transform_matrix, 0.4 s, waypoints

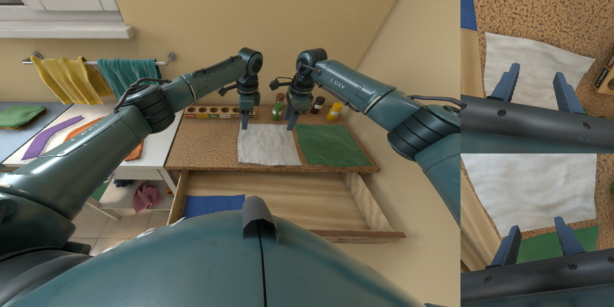R 603 -145 902, 0 1 -100, 100 8 0, 51. L 587 22 899, 0 -1 -100, 100 8 0, 51. Base. Camera 106 10 1272, 64 9 -76, 14 -99 0
right matrix: -0.081 0.997 0.002 0.603 0.997 0.081 0.012 -0.145 0.012 0.003 -1.000 0.902; gripper: 0.051
left matrix: -0.079 0.997 0.001 0.587 0.997 0.079 -0.007 0.022 -0.007 0.001 -1.000 0.899; gripper: 0.051
base: 0.000 0.000 0.000

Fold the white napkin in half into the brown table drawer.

right matrix: -0.082 0.997 0.002 0.603 0.997 0.082 0.011 -0.144 0.010 0.003 -1.000 0.902
left matrix: -0.078 0.997 0.002 0.587 0.997 0.078 -0.007 0.023 -0.007 0.002 -1.000 0.899
base: 0.001 -0.012 -0.018
